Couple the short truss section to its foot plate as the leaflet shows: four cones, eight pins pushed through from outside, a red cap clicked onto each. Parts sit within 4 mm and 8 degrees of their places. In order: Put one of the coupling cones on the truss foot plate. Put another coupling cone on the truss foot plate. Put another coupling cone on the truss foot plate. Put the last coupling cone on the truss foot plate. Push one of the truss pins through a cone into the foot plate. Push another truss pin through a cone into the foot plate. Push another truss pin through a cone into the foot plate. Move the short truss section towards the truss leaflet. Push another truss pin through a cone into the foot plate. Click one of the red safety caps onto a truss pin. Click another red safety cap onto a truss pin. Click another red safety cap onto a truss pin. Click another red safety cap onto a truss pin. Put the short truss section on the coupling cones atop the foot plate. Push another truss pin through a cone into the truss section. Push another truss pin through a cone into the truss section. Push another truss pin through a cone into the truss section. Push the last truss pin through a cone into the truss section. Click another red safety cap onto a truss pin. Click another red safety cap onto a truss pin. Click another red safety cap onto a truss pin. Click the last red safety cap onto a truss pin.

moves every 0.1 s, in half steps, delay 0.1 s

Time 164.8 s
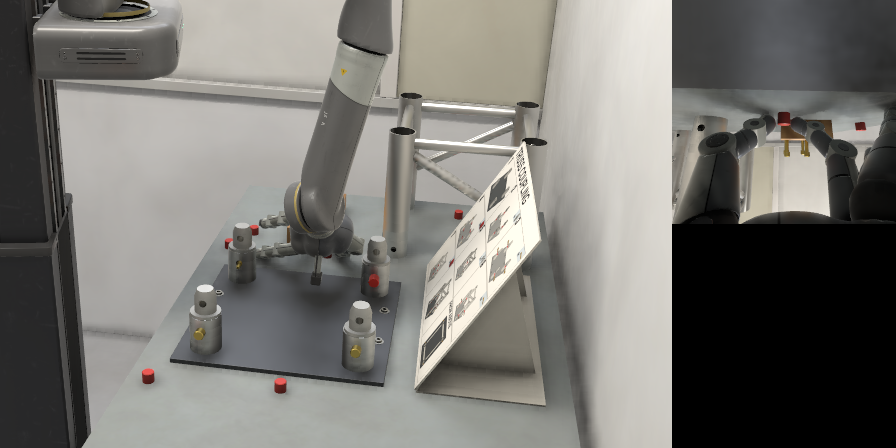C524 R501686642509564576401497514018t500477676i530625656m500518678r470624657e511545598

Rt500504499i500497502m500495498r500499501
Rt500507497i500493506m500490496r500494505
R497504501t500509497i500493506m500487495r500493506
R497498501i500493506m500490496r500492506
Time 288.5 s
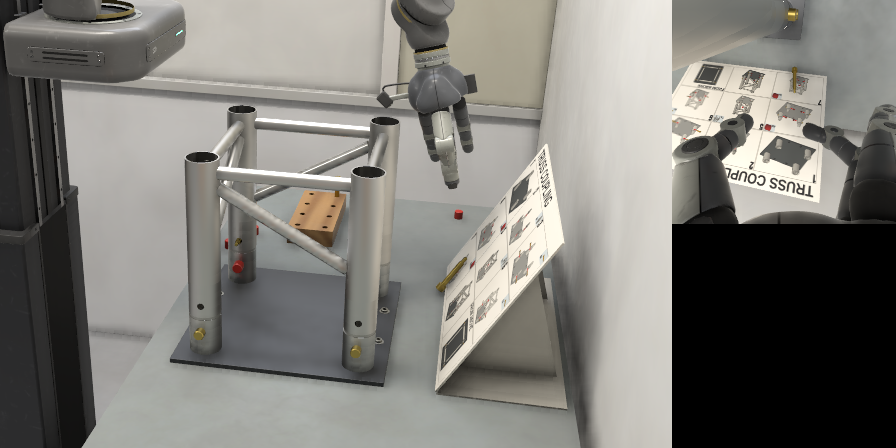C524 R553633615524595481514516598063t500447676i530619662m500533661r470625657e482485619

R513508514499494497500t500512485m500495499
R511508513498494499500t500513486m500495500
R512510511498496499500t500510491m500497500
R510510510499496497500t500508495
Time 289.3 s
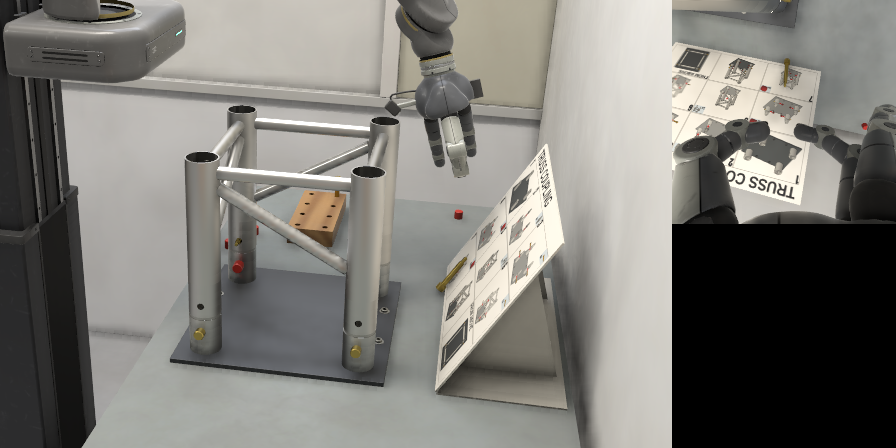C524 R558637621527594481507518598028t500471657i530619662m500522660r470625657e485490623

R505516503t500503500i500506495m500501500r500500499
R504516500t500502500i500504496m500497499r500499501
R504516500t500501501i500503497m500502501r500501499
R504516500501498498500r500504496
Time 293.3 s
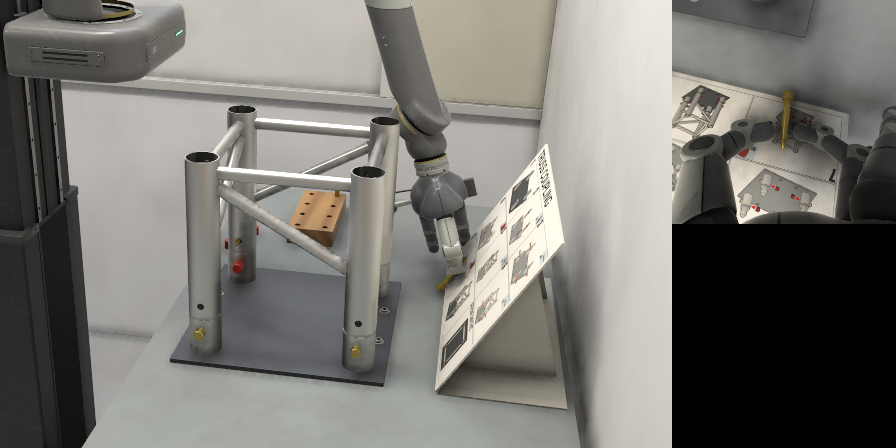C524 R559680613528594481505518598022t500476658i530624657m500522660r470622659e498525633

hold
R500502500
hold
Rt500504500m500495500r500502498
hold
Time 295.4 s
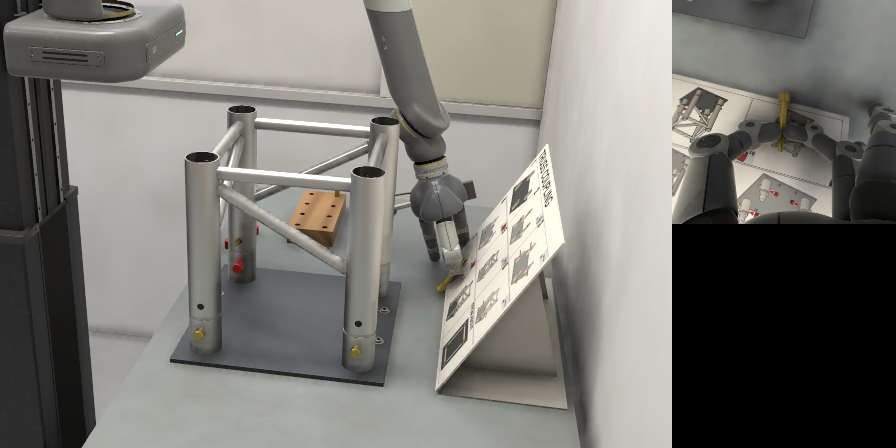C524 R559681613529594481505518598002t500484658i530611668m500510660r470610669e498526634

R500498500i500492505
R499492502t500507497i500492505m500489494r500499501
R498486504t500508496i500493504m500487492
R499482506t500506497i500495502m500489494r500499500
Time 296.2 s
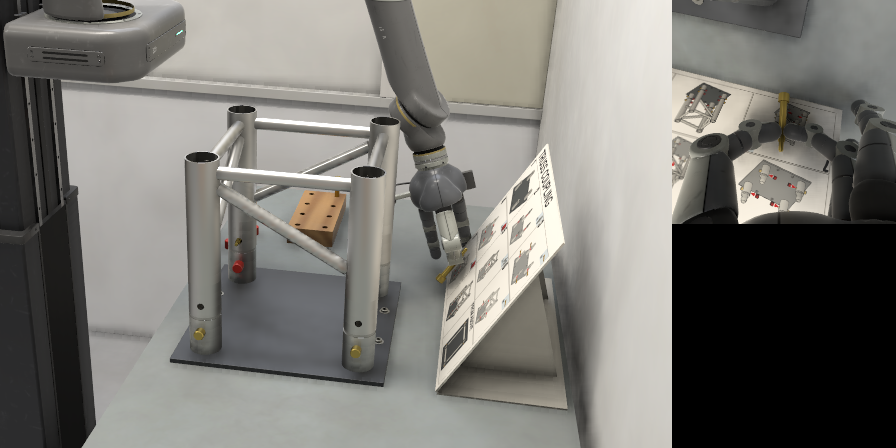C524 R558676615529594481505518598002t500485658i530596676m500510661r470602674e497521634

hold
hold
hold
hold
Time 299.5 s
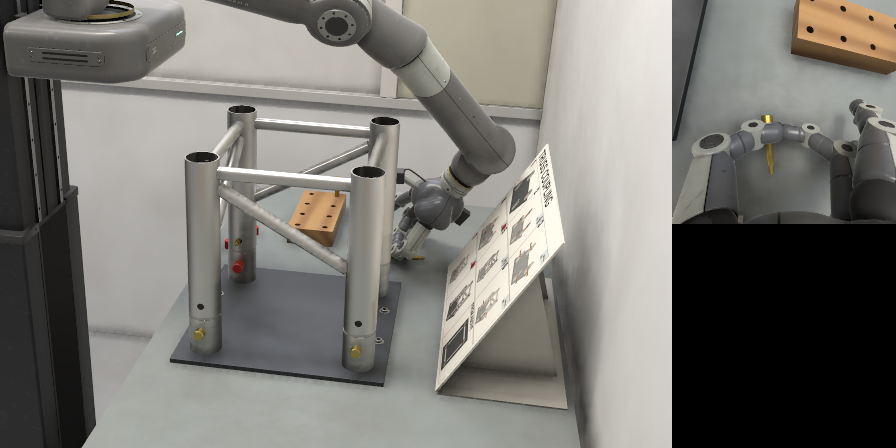C524 R534687649447582522511481598000t500488657i530594677m500505658r470608670e502565607

Rt500493501i500519489m500508500r500510493
Rt500486501i500522487m500518502
Rt500485503i500516489m500518503r500516487
Rt500485503i500513490r500512490
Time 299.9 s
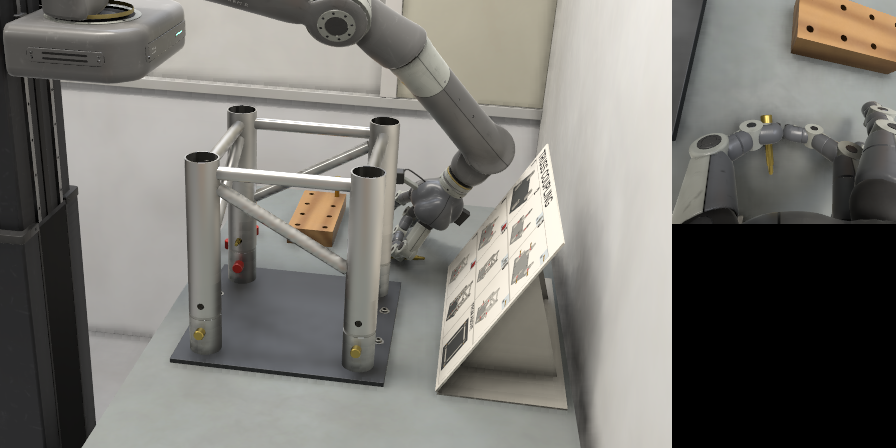C524 R534687649447582522511481598004t500485655i530611668m500512658r470613667e502565607

Rt500487504i500509493
Rt500487504
Rt500488505
Rt500489506
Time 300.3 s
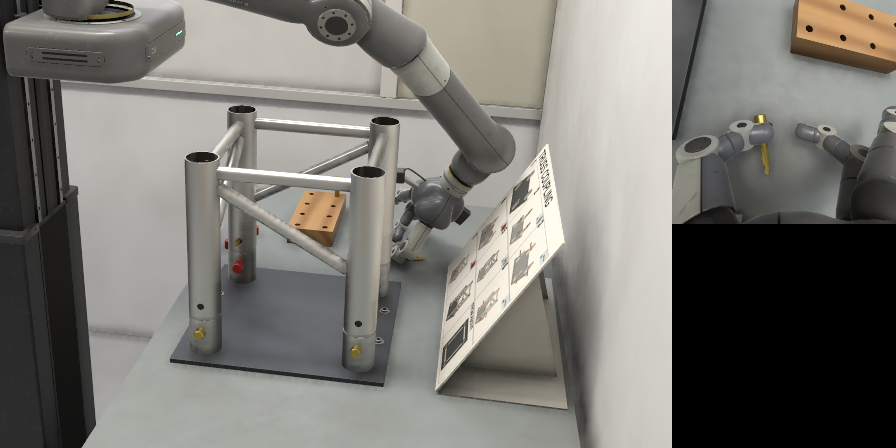C524 R534687649447582522511481598026t500475655i530625657m500524660r470625657e502565607

hold
R495510497t500491506
Rt500492507
hold
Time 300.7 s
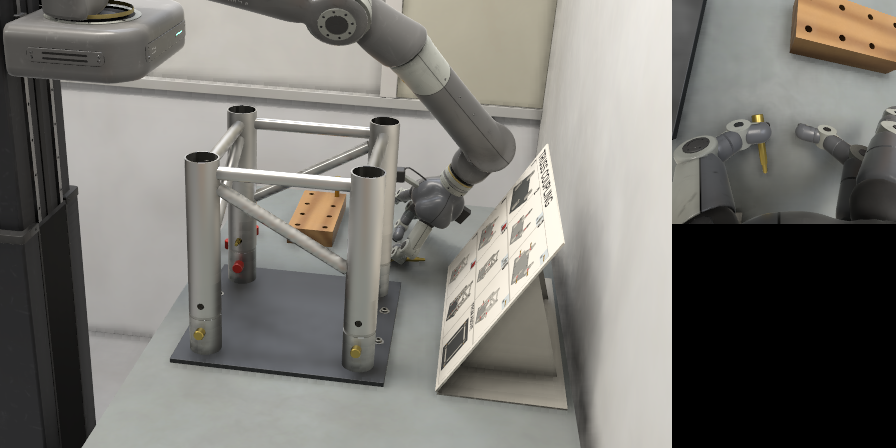C524 R534686649447582521511482598029t500472656i530625657m500524660r470625657e502564607

hold
Rt500492506
Rt500492506
hold
Rt500492506
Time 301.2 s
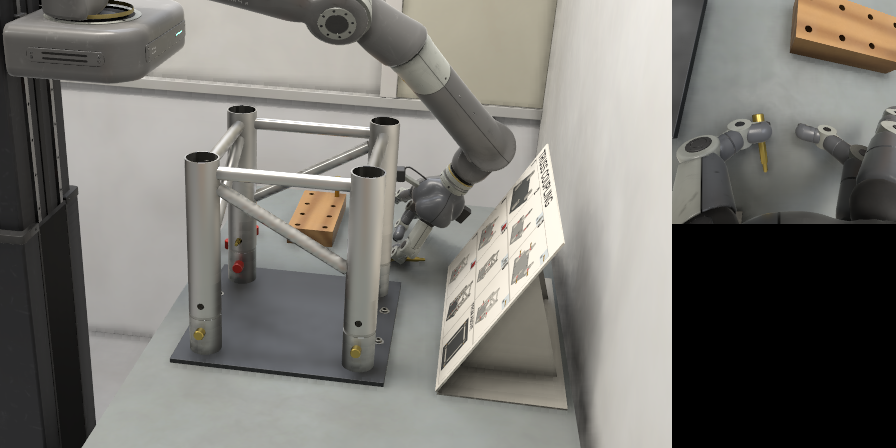C524 R534686649447582521511482598028t500473657i530625657m500524660r470625657e502564607

hold
Rt500491506
hold
Rt500491506
R493512496t500490506m500501500
R493504496
R493496496t500490506
R492492498501500498500
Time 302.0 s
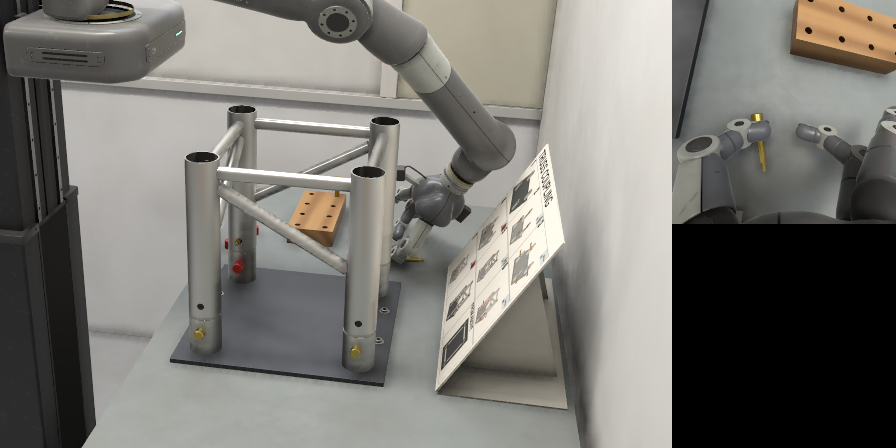C524 R534686649447582521511482598031t500471660i530625657m500525660r470625657e502563607

R494488499498502495500
R488488500496504486500t500497500
R486490501494504478500t500505497
R480494503490504472500t500507495
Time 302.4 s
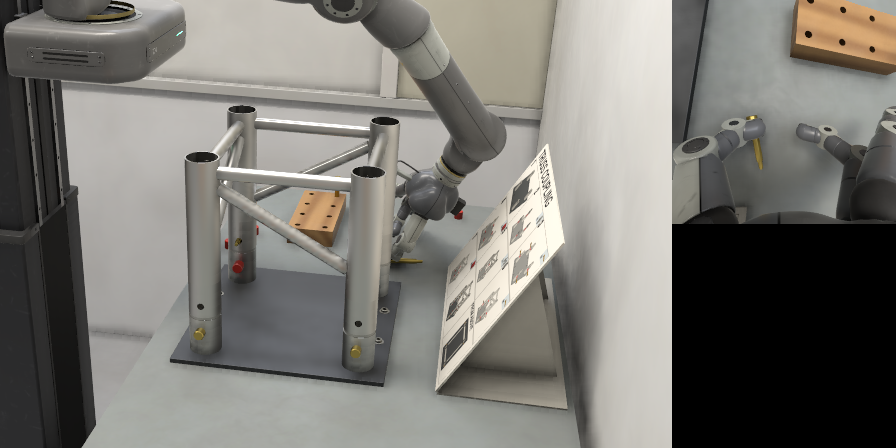C524 R532684649454586520511484598038t500464663i530625657m500525660r470625657e504555604

R480496503490506469500t500507496
R479496505490506469500
R477498504488506468500
R477498504488504468500
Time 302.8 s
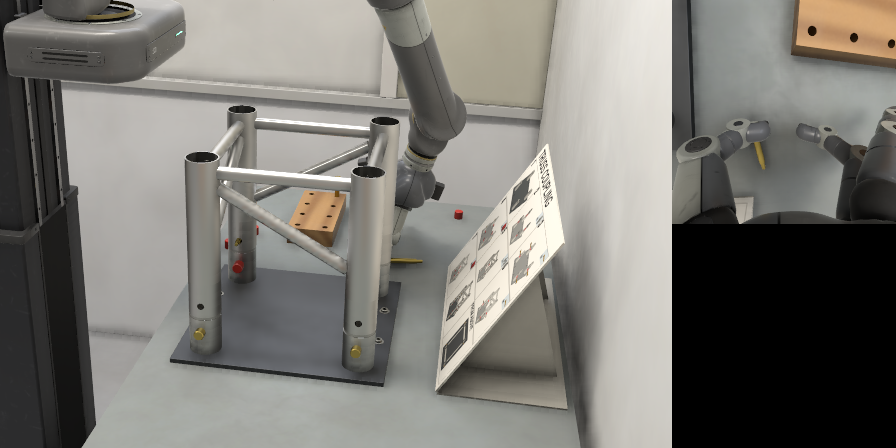C524 R528683649475596513512489599031t500471659i530625657m500525660r470625657e504537603

R477498504488504468500t500501499
R479498505488506468500
R481498506489504471500
R489498503493502480500
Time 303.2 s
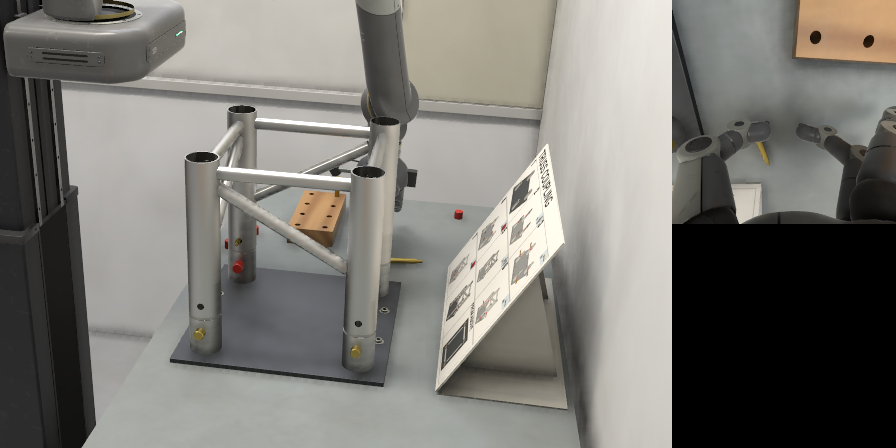C524 R524683650499600505515495599030t500472658i530625657m500525660r470625657e500522620

hold
hold
R501500498
hold
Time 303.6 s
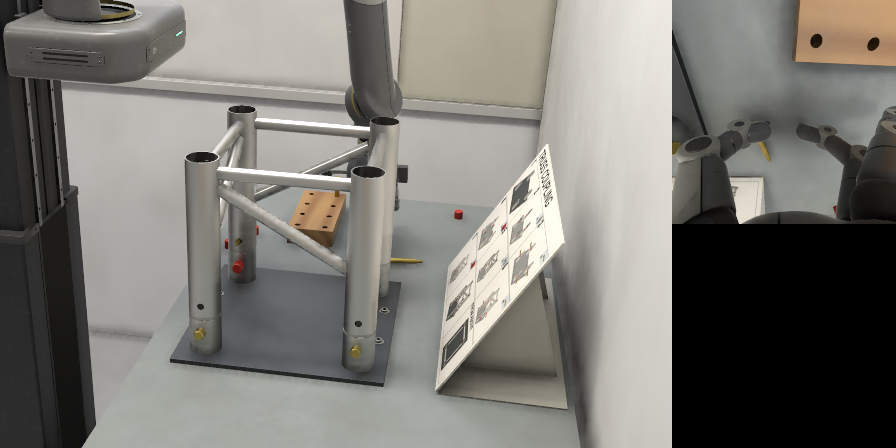C524 R523683650505600504515496599030t500472658i530625657m500525660r470625657e497519632

hold
hold
hold
hold
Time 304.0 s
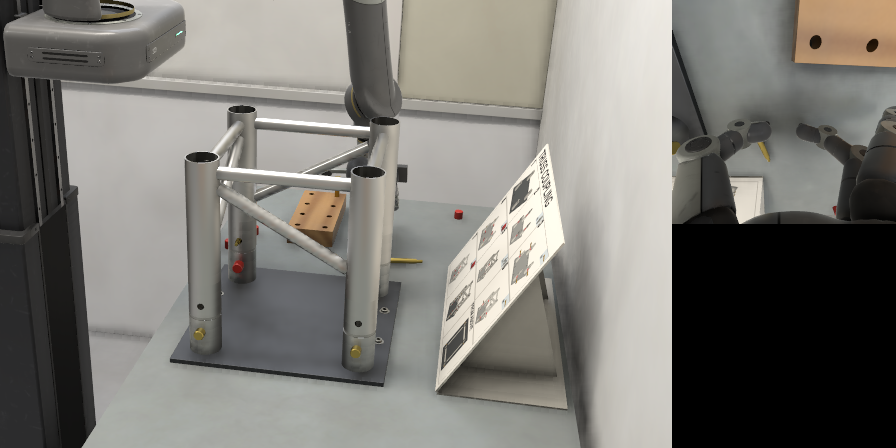C524 R523683650505600503515496599030t500472658i530625657m500525660r470625657e496519632

R506494489500492500500
R513488475500484500500
R520482459500474500500
R524480452500468500500
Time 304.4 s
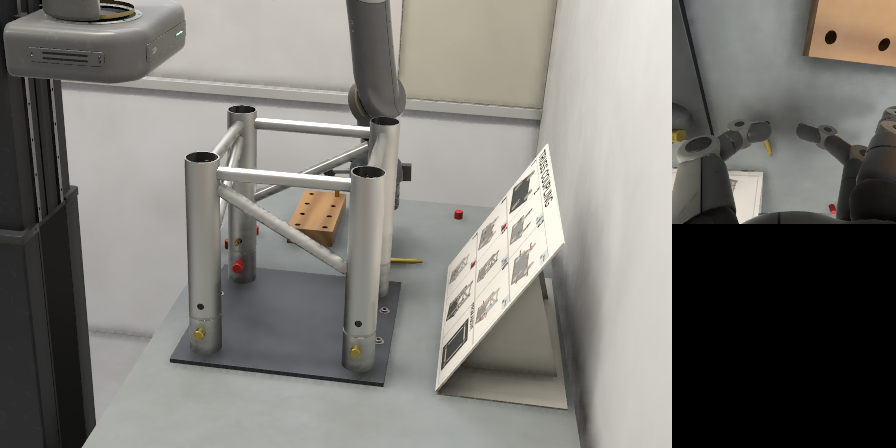C524 R524681647505600503509496600030t500472658i530625657m500525660r470625657e497518629

R520492459500474500500
R515508472500482500500
R506520485
R500522496500498500500
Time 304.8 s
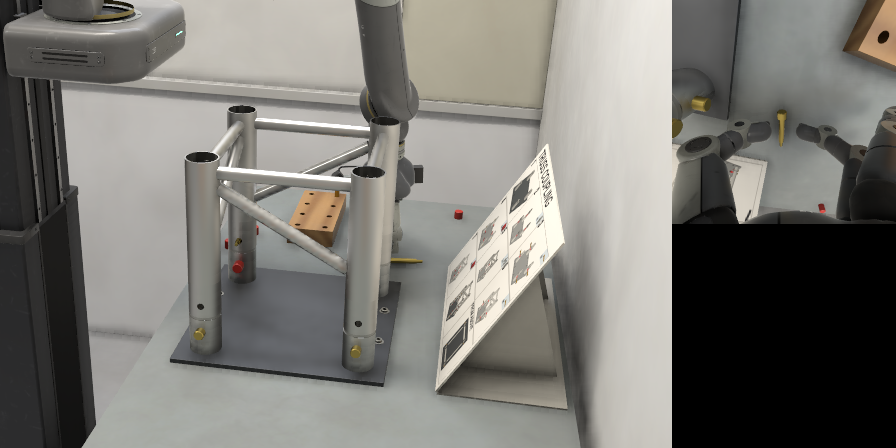C524 R529680638504600504488497599030t500472658i530625657m500525660r470625657e499518617

R500512500
R500502500500500500500
R500500500
hold
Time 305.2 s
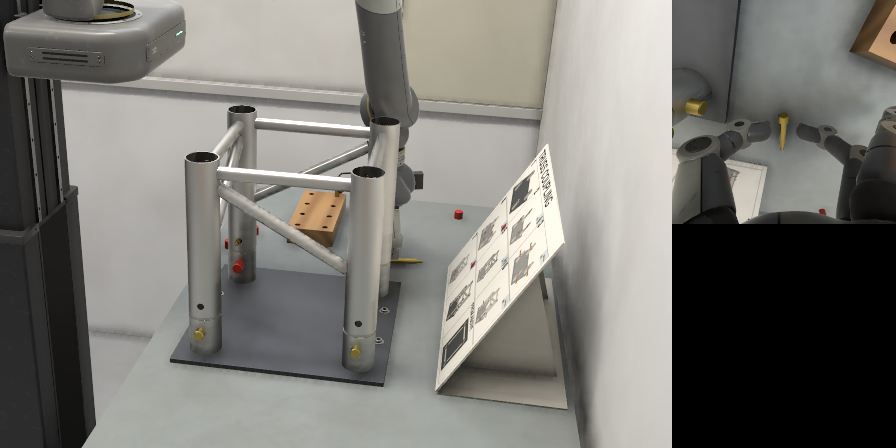C524 R529683638504600504488496599030t500472658i530625657m500525660r470625657e500520617

hold
hold
R499514502m500498499r500499500
R498526504t500502499i500498502m500495498r500497502
R499530502501500503500t500501500i500499500m500498499r500500499
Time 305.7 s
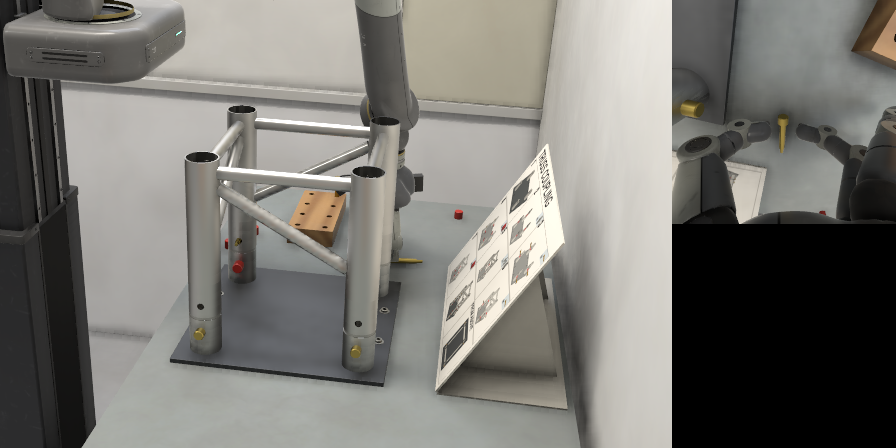C524 R529685639504600504488496599029t500472658i530625657m500524660r470624658e500521617

R500526500t500503499i500498501m500496499r500498502
R499520497500500500500t500500501i500502498m500502501r500502499
R500512500t500503500m500497501
R501506503t500504500m500496501
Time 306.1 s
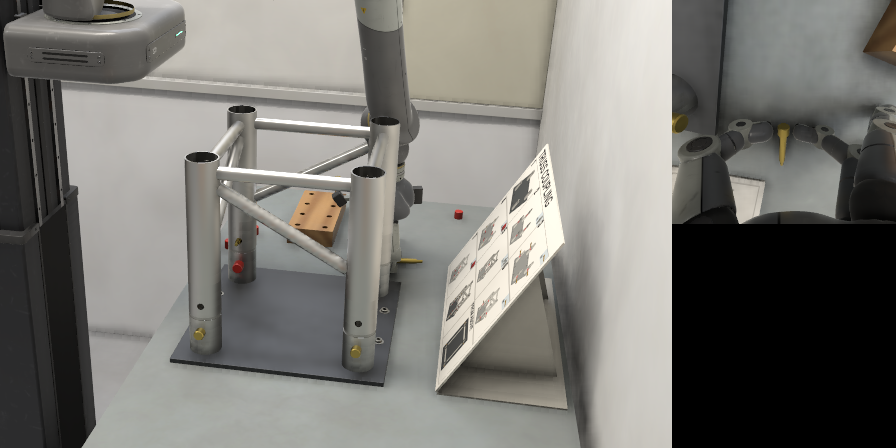C524 R529690639503600504488496599025t500474658i530620661m500522659r470624657e502527617

Rt500505500
R500502500i500503497m500495500
Rt500504500m500495500
Rm500495500
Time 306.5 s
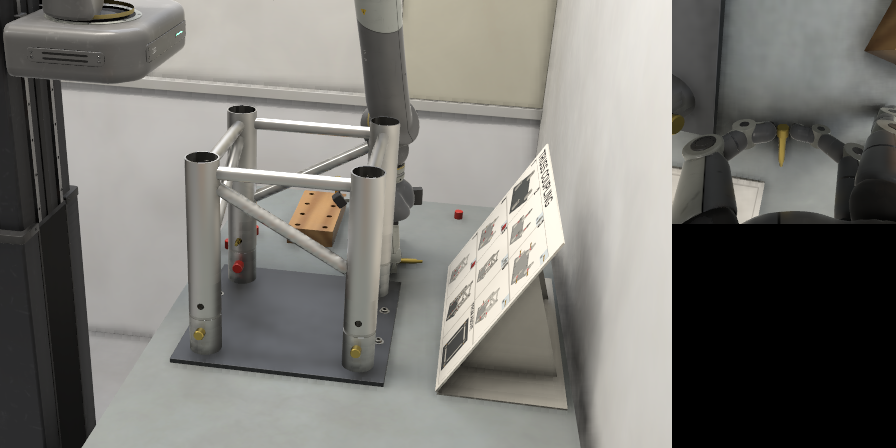C524 R529691639503600504488496599015t500478657i530622660m500517660r470625657e502528617

Rt500500501m500499500
Rt500503498i500502498m500492496r500498501
Rt500508495i500498501m500484490r500495504
Rt500513493i500495504m500478486r500493506
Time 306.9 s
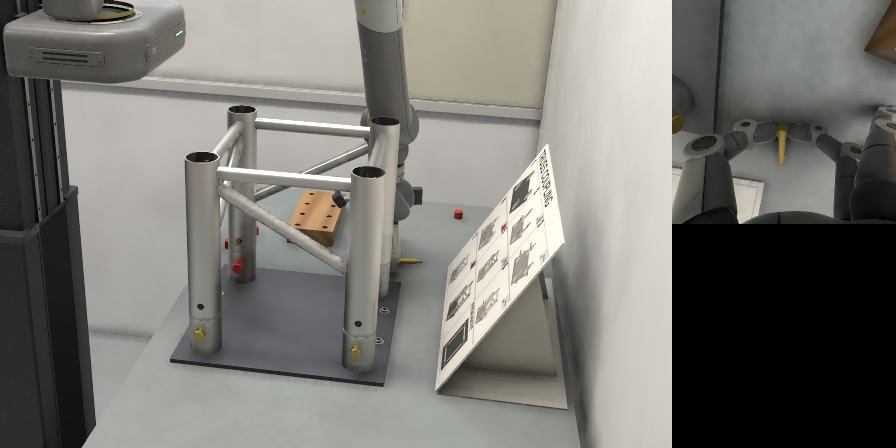C524 R529691639503600504488496599011t500480657i530620661m500514660r470623659e502528617

Ri500493505m500480487r500492506
R501494498t500514493i500494504m500479488r500492506
R499488497i500494504r500492506
R498484499i500497502r500492505
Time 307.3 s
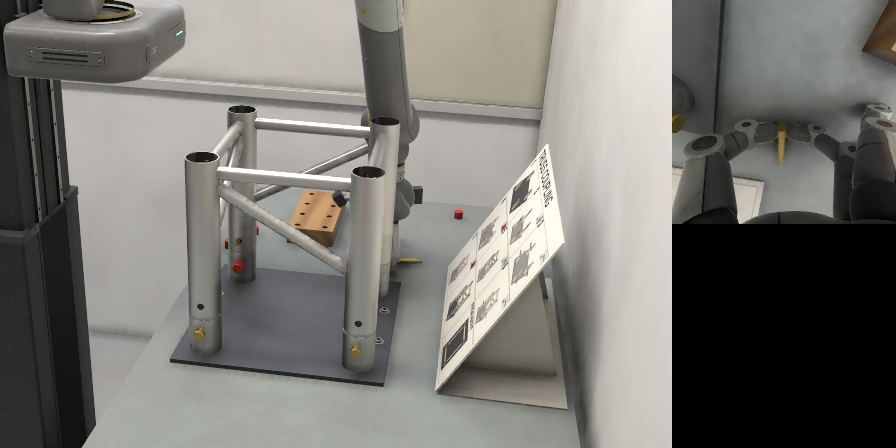C524 R529690639503600505488496599009t500481657i530610669m500512659r470614666e502527617

R500482500r500492505
R502480501i500503498r500492505
R500480500i500503498r500492505
R500486500r500492504
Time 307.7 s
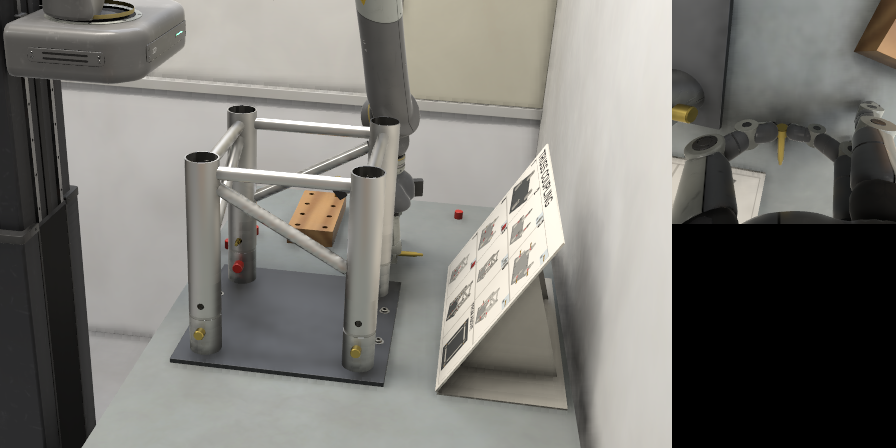C524 R529686639503600504488496599008t500481657i530605672m500512659r470604672e501524616

hold
hold
Rr500497501
R500498500
R500488500
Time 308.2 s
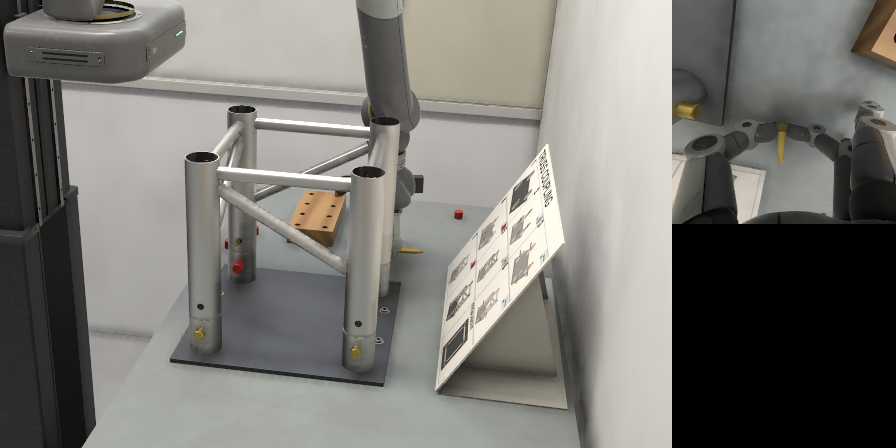C524 R529685639503600504488496599008t500481657i530605672m500512659r470596676e501522616

R500476500
R500462500
R498452499e489458483
R501446498500502500500e488456480
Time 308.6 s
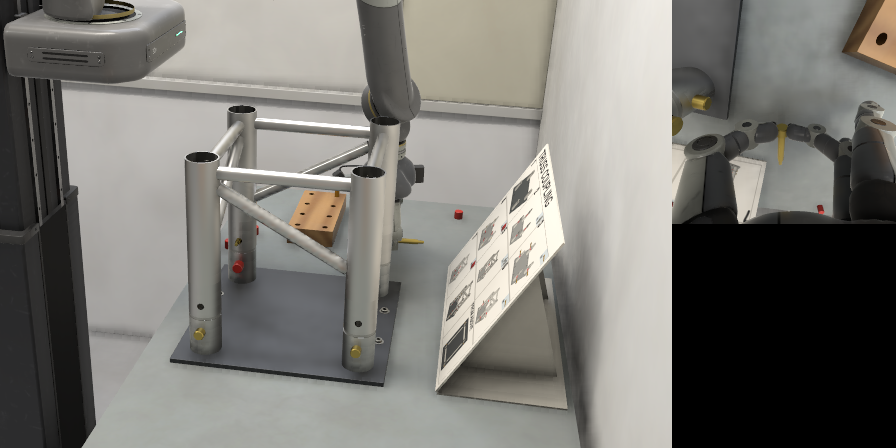C524 R529678639503600504488496599008t500481657i530605672m500512659r470595676e500518615

R505446496500506500500
R518450487499516502500
R530454478497528501500
R538456473497534501500
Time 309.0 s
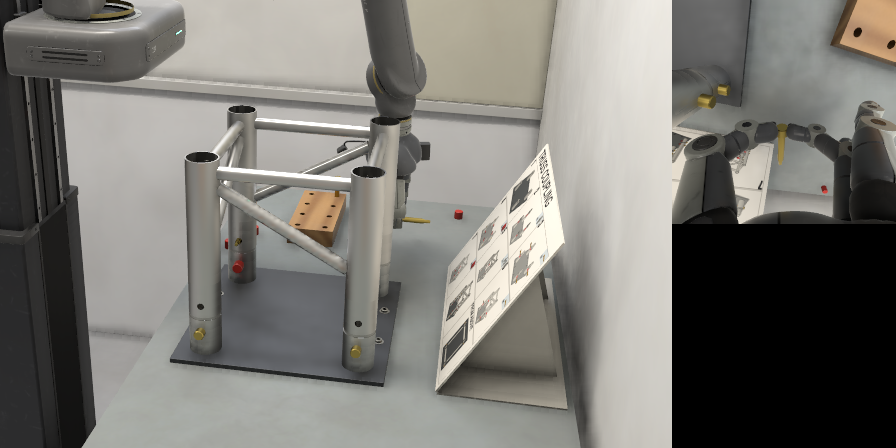C524 R532667637504600503497497600008t500481657i530605673m500512659r470595676e497508611

R538456473497536501500
R536456472497538501500
R537456470496538500500
R533456468496538500500
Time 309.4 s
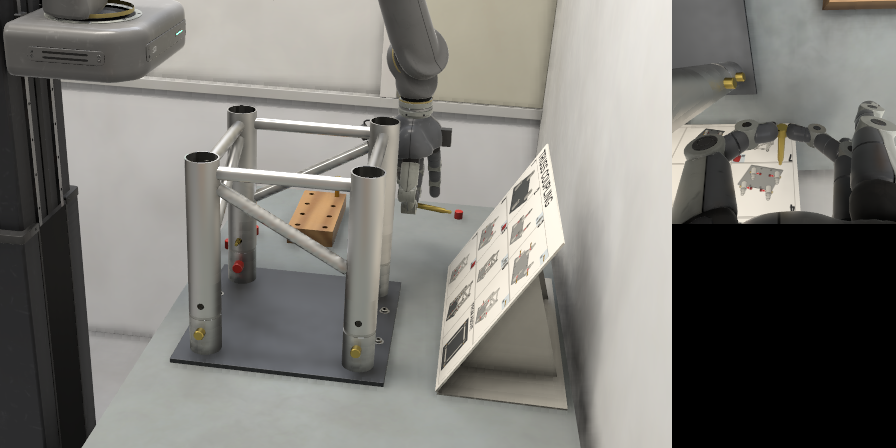C524 R539658631504600501522499598008t500481657i530605672m500512659r470595676e494502608

R530456466496538498500
R526456464496536498500
R525456463496536498500
R519458460496538500500
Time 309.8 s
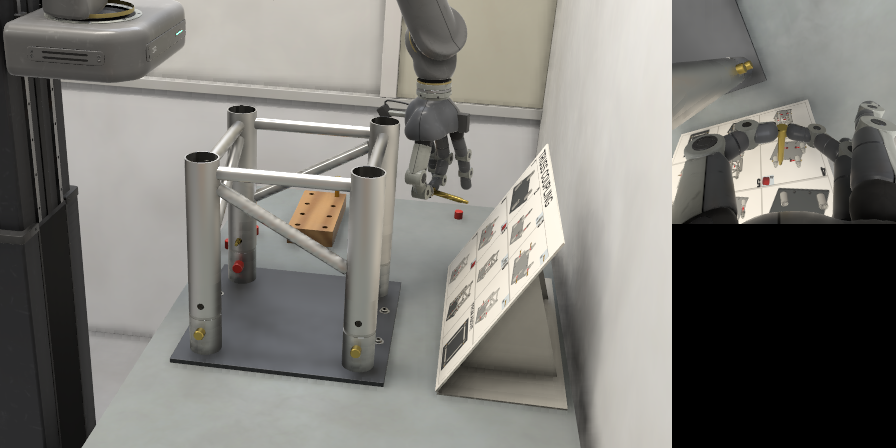C524 R547647623505600496552501586008t500481657i530605672m500512659r470595676e491497607

R517458457496538500500
R512460454496536498500
R507460449496536495500
R503466449496536495500
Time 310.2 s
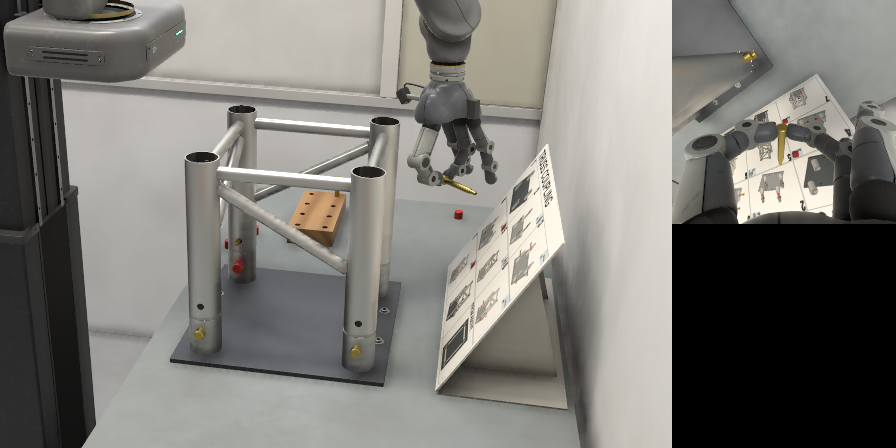C524 R550638613504600492574502567008t500481657i530605672m500512659r470595676e488492607

R500470450496536498500
R495476451496536498500
R494478453495536497500
R493484455495538497500
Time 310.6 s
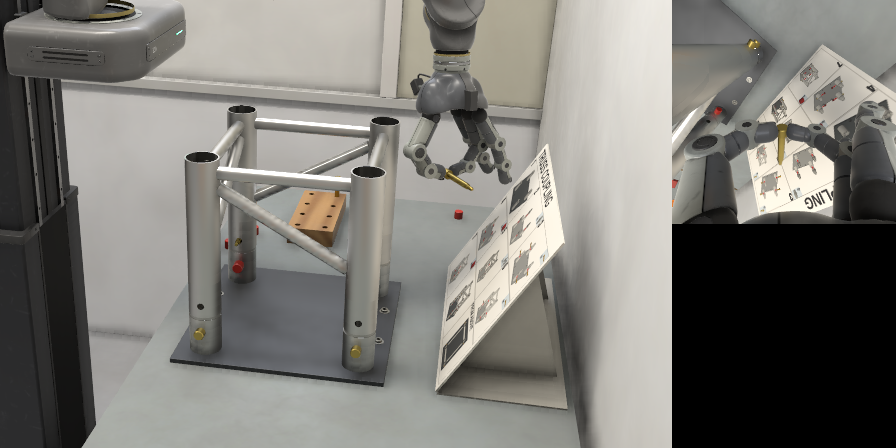C524 R550632602504599488590501543008t500481657i530605672m500512659r470595676e485487606

R494486458495538497500
R495490456495536497500t500515492m500479488
R495490456495536497500
R495492456495536497500
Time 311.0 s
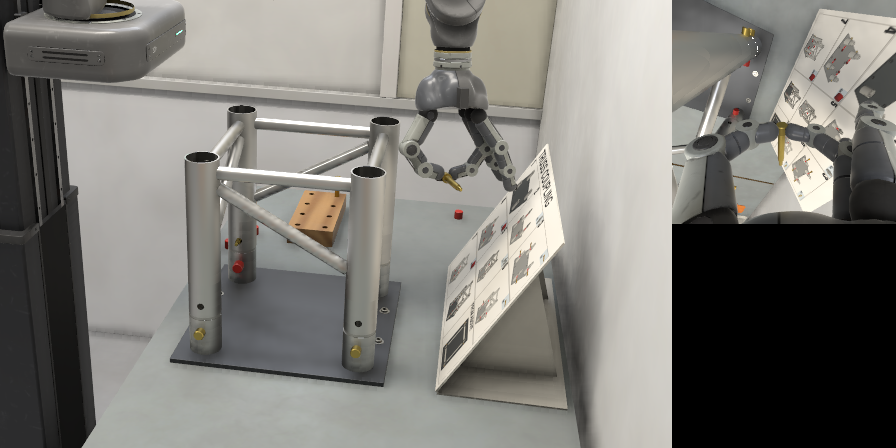C524 R548629593503599484598500519007t500481657i530605672m500512660r470595676e483485607

R496494457495536497500
R494494458495536497500
R492496457495536497500
R490498456495536497500
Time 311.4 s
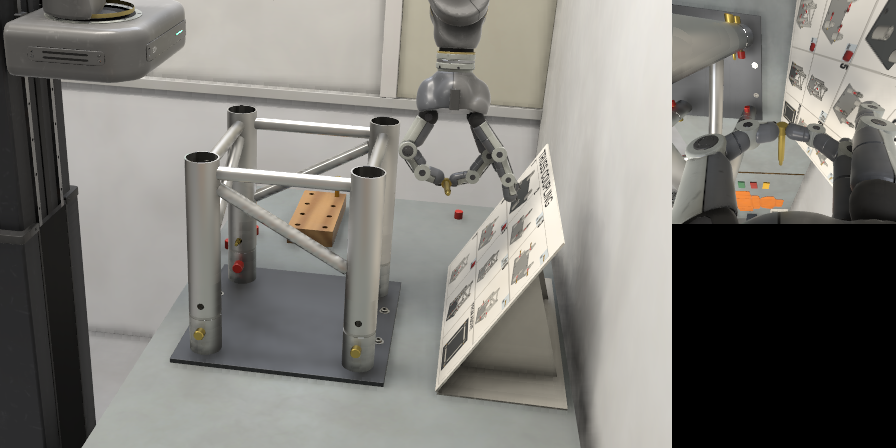C524 R547627582500598480599498487007t500482658i530605672m500512660r470595676e483485608

R490500456492536498500
R490504456492536498500
R490506456494536499500
R491510454494536499500
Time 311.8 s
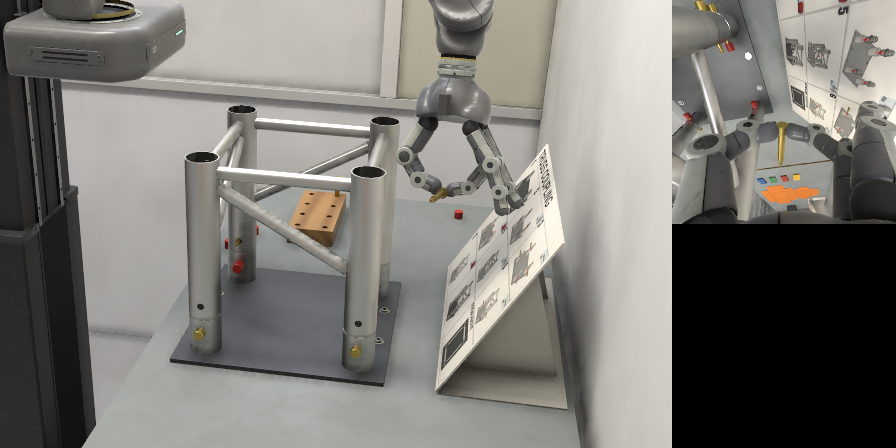C524 R545628573496597476593495463007t500482658i530605672m500512661r470595676e485487609

R491512454492536498500
R493514455492536498500
R493516455492536498500
R493516450492536498500
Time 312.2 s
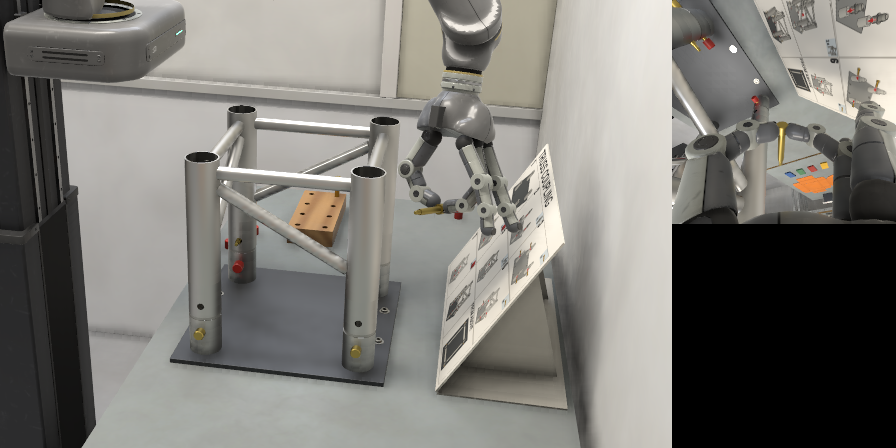C524 R543631562489596473576491436007t500482658i530605672m500512661r470595676e488492609

R496514454492534498500
R497510473495520497500m500478485
R499504493498506499500
R499498502
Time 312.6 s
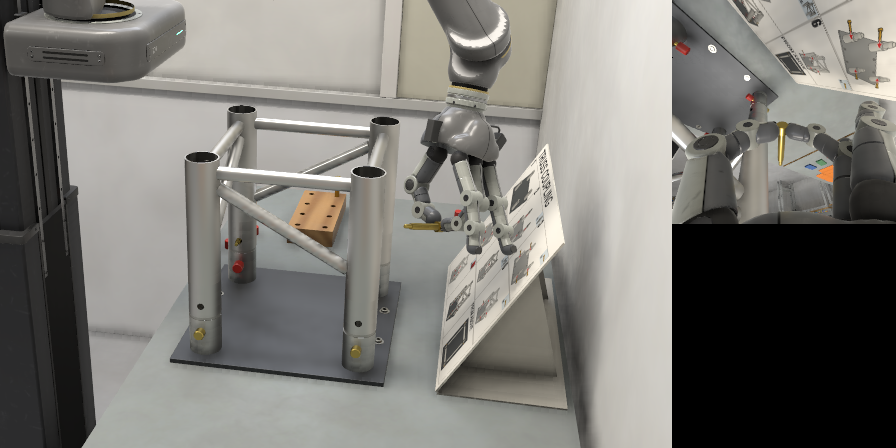C524 R542634554485595472562487423007t500482658i530605672m500512661r470595676e492497608

hold
R499500497500502500500
R497508480496516498500
R494514460494530499500
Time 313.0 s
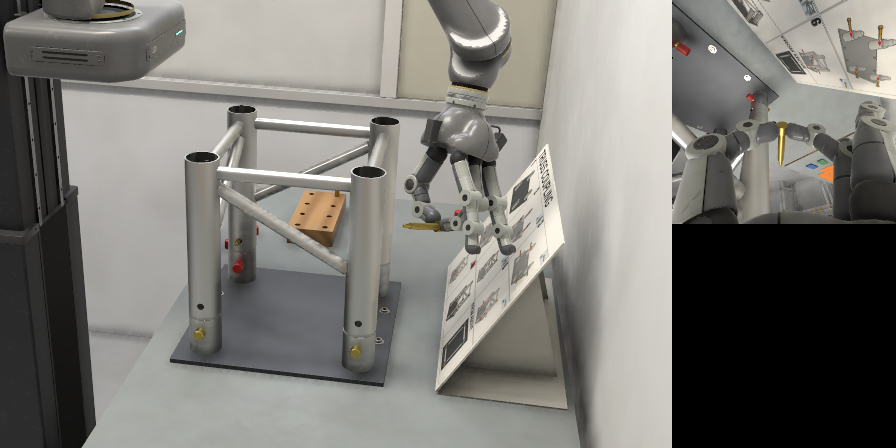C524 R542634554484595472560486421007t500482658i530605672m500512661r470595676e492498608

R494518453492536498500
R492518452492536498500
R488516455492536498500
R486516458492536498500
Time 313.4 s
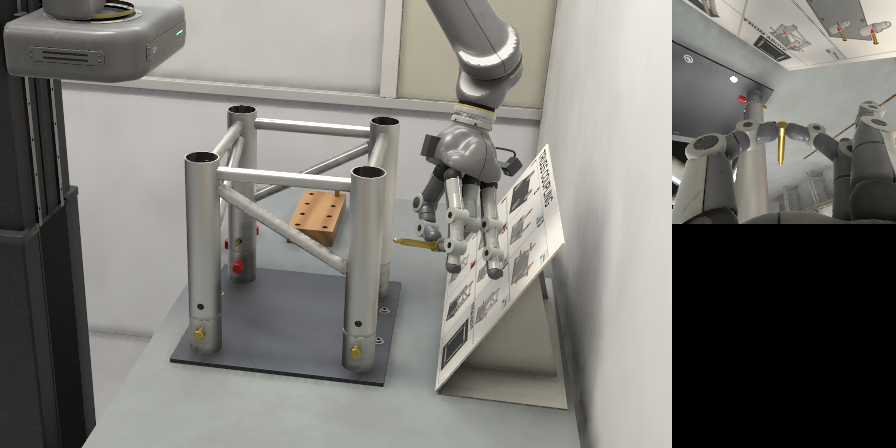C524 R540638543478593471536481409007t500482658i530605672m500512661r470595676e495505605

R485516460492536498500
R484518464492536498500
R480516466491536500500
R479516468491536500500
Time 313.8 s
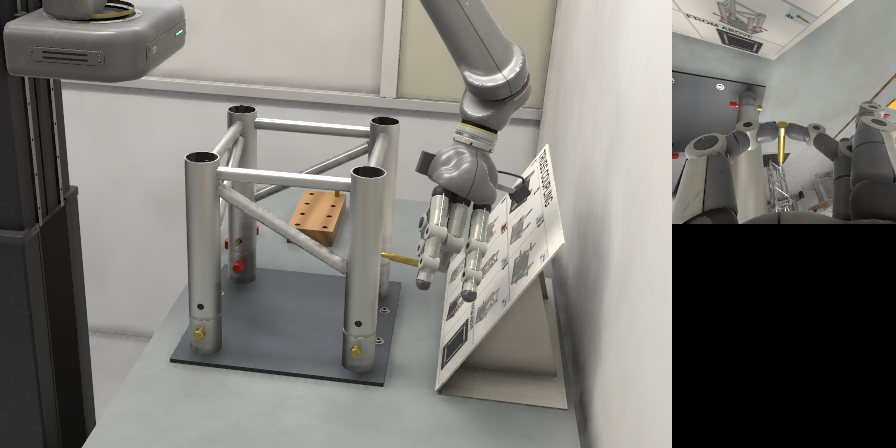C524 R536641535471592473509475404007t500482658i530605672m500512661r470595676e498512602

R480516471491536500500
R478516474493534501500
R478514474492536498500
R477516476492536498500
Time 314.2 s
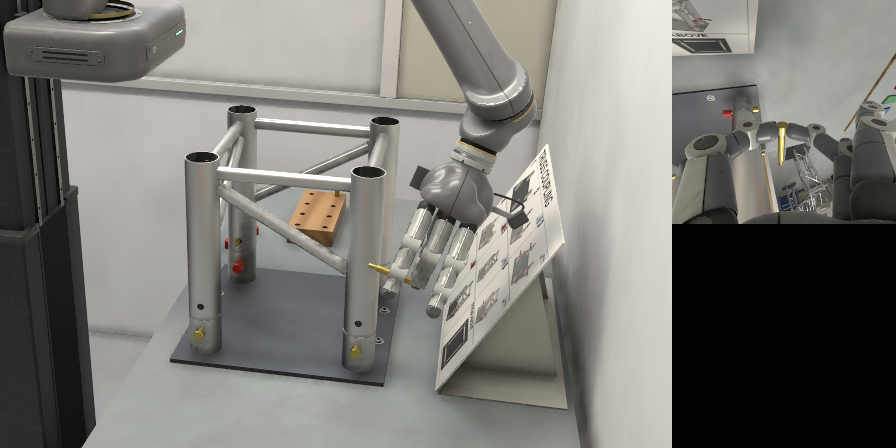C524 R531645529464590477482469407007t500482658i530605672m500512661r470595676e501520599

R478514479493536501500
R477516480493536501500
R478516481493536501500
R477514483493536501500
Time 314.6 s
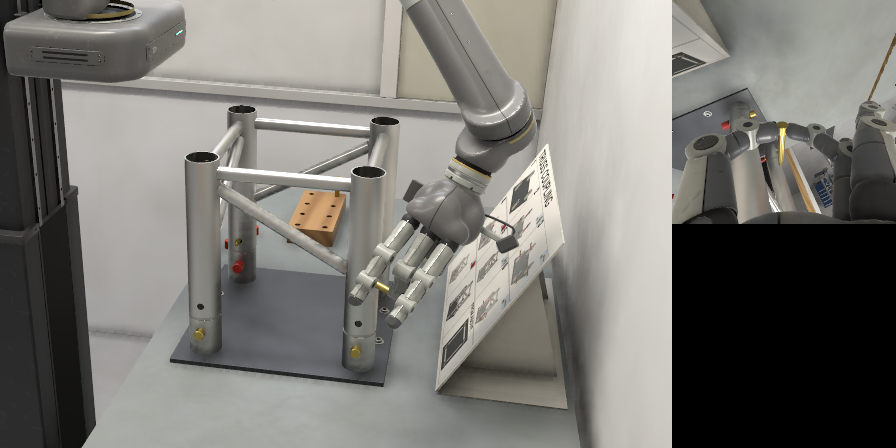C524 R526649524458589482457463418007t500482658i530605672m500512661r470595676e502526595

R476514485493536501500
R477514483493536501500
R477516483493536501500
R478514486495536502500
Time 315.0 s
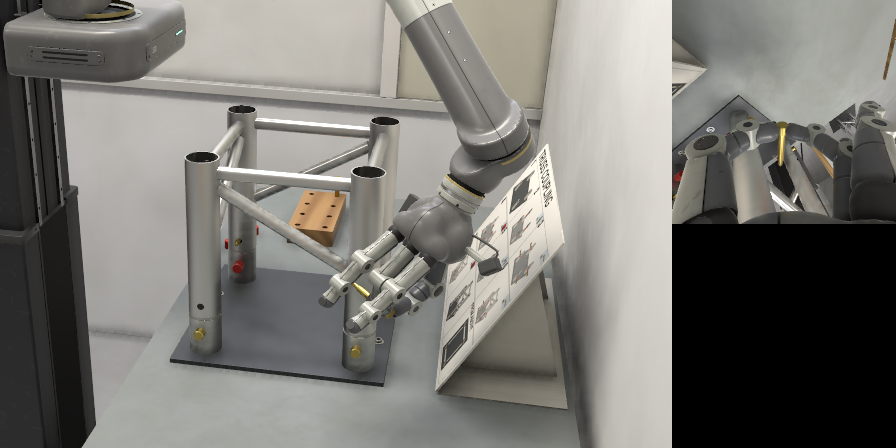C524 R522651521454588489438459433007t500482658i530605672m500512661r470595676e502532590

R478514486494536503500
R479514484492536502500
R476516485495538502500
R477514483495536502500
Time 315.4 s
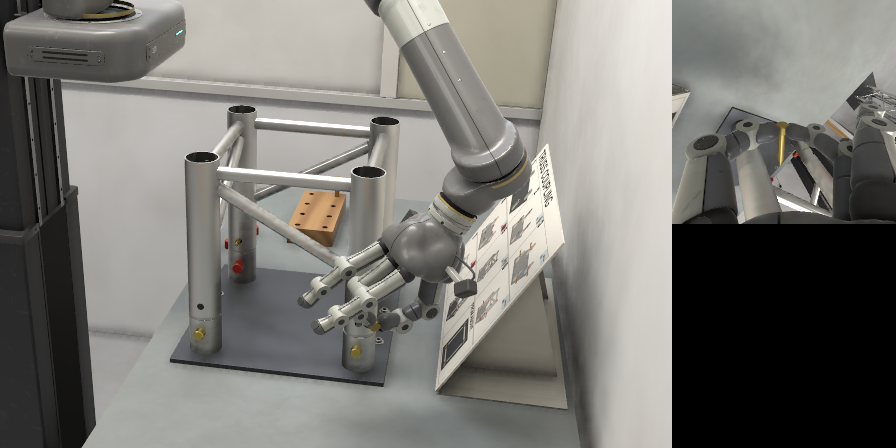C524 R516655517451587499421455458007t500482658i530605672m500512661r470595676e502538584

R478514481495536502500
R479514484495536502500
R479516484494536503500
R481514485494536503500
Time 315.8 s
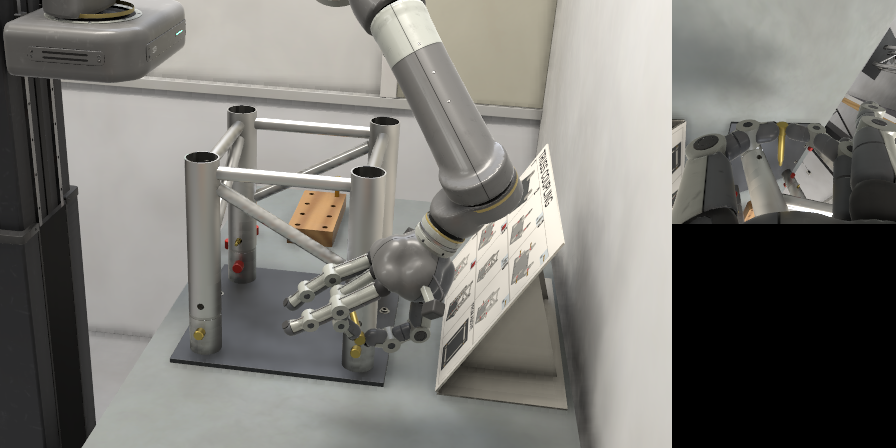C524 R512658514450586509414452484007t500482658i530605672m500512661r470595676e500543577

R481518489495532502500
R487522499496526500500
R494530515497518501500
R500534530499508502500
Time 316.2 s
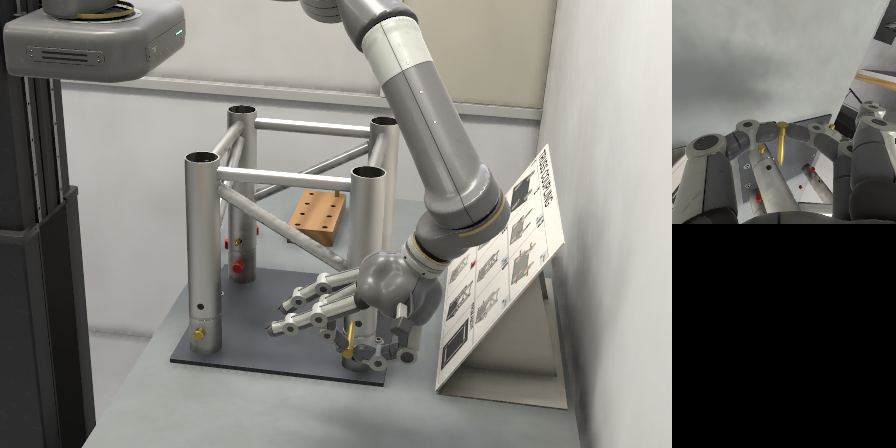C524 R508663513452586517413450506007t500482658i530605672m500512661r470595676e498548572

R505530537500502500500
R506524535
R503512527
R501504519
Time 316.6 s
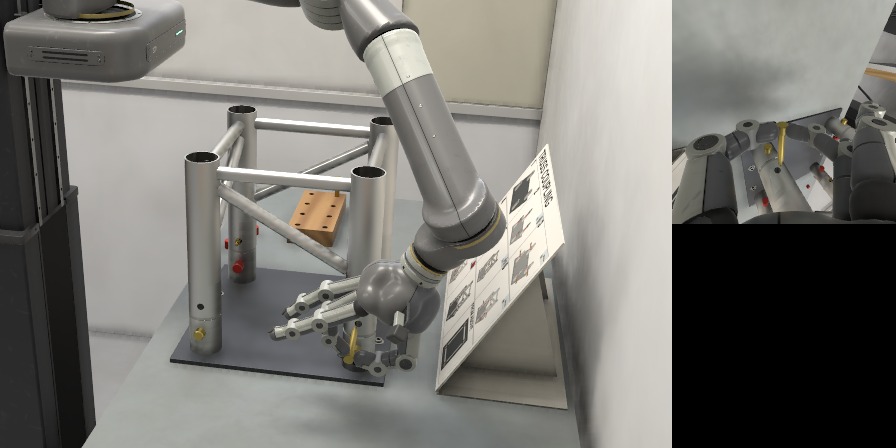C524 R509669520452586518414450508007t500482658i530605672m500512661r470595676e499551575

hold
R501498503
hold
hold
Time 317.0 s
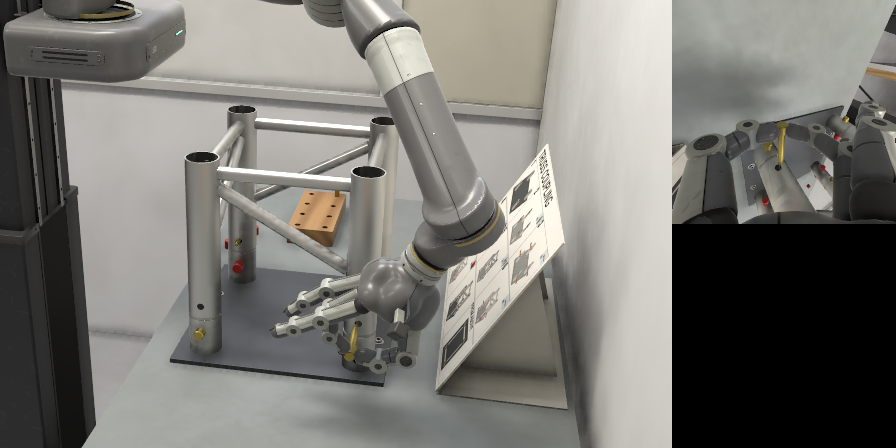C524 R509669522452586518414450508007t500482658i530605672m500512661r470595676e500551577

hold
R501498503497502501500
R503494504492502502500
R503492506487502502500
R504494509490500501500
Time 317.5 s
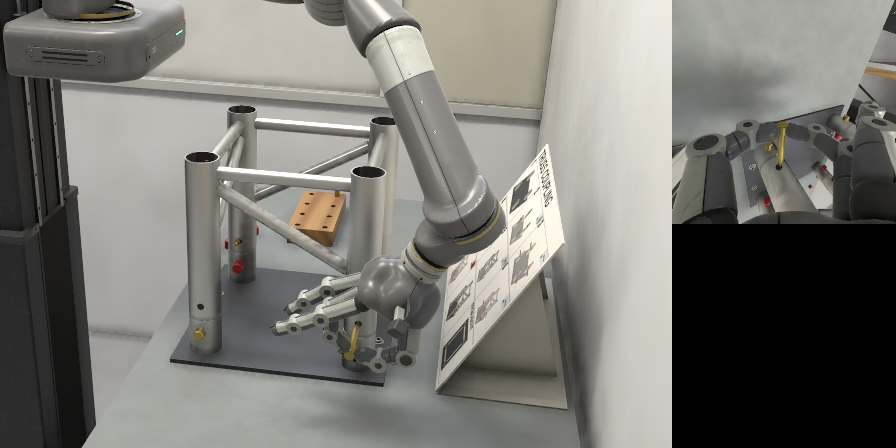C524 R509669522452586516414450510007t500482658i530605672m500512661r470595676e500550579

R504496509495500502500
R504498509
R501500510
R500500512
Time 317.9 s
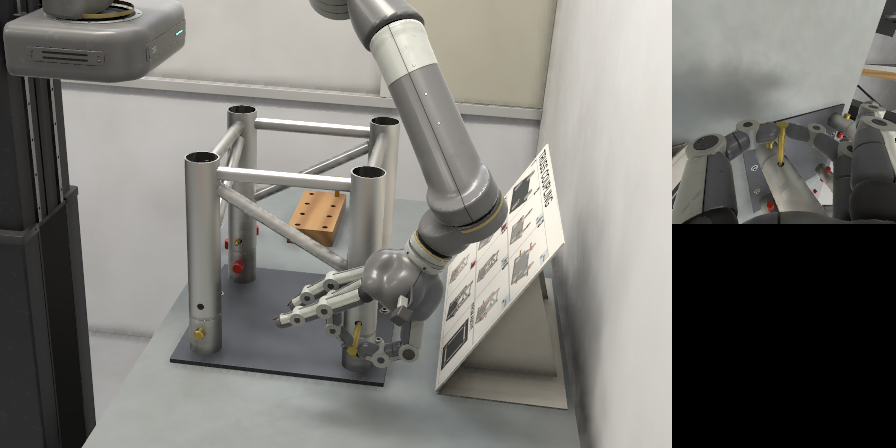C524 R510668524451586512415450513007t500482658i530605672m500512661r470595676e502549584

R502500513
R503500511
R501498510
R501498510
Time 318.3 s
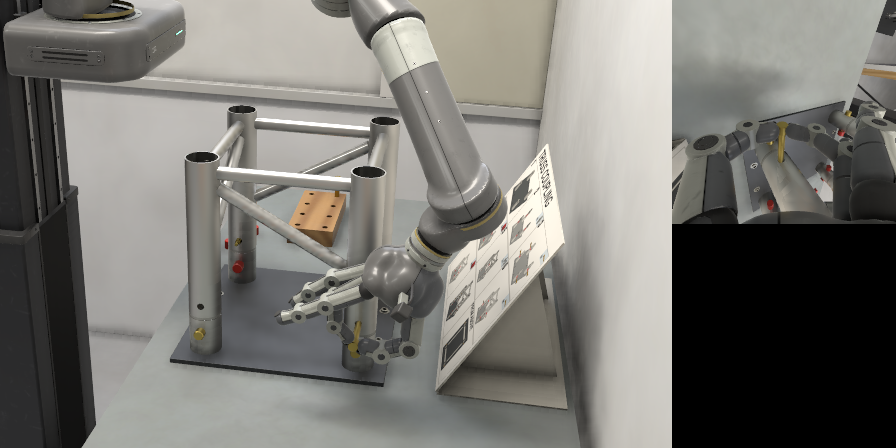C524 R511668527451586512415450513007t500482658i530605672m500512661r470595676e502549585

R501500510
R500500512
R500500509
hold
